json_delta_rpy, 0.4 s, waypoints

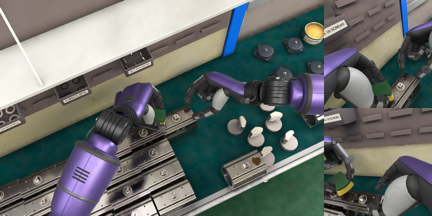R 846 -148 154, 6 70 -71, 99 -10 -2, 26, tips 28 46 217, 28 119 219, 11 77 117, -18 73 104, -38 71 95. L 882 0 190, -12 -27 -95, -87 49 -3, 44, tips 26 -44 218, 42 -113 220, 11 -114 220, -17 -71 113, -37 -69 102. Camera 420 196 1322, 38 -18 -91, -50 -87 -3

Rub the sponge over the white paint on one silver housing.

{"right": {"position": {"x": -28.5, "y": -65.5, "z": 19.4}, "rotation": {"roll": -8.1, "pitch": 1.2, "yaw": -11.4}, "grip": 0.23, "thumb": {"thumb_x": -1.1, "thumb_y": -8.6, "thumb_z": 0.0}, "index": {"index_x": -1.1, "index_y": 8.8, "index_z": -0.1}, "middle": {"middle_x": -1.0, "middle_y": -0.4, "middle_z": 11.4}, "ring": {"ring_x": 0.3, "ring_y": -2.7, "ring_z": 8.5}, "little": {"little_x": 1.2, "little_y": -2.5, "little_z": 7.5}}, "left": {"position": {"x": -84.4, "y": -32.7, "z": -0.2}, "rotation": {"roll": 0.3, "pitch": 0.1, "yaw": -5.2}, "grip": 0.17, "thumb": {"thumb_x": 0.2, "thumb_y": -6.0, "thumb_z": -1.0}, "index": {"index_x": -1.2, "index_y": 3.1, "index_z": -0.8}, "middle": {"middle_x": -0.2, "middle_y": 3.6, "middle_z": -1.2}, "ring": {"ring_x": -0.1, "ring_y": 0.0, "ring_z": 0.1}, "little": {"little_x": 0.5, "little_y": -0.1, "little_z": 0.0}}}
